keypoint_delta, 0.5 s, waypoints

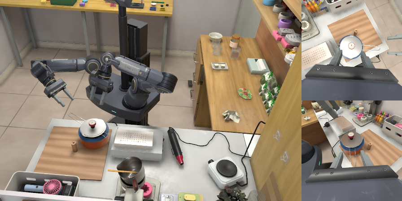R -420 961 1111, 69 56 -46, -55 0 -83, 55. L -248 903 1059, -28 87 -41, -82 0 57, 58. Base. Camera 1165, 2 65 76, 100 -3 0

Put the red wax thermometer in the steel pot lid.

done
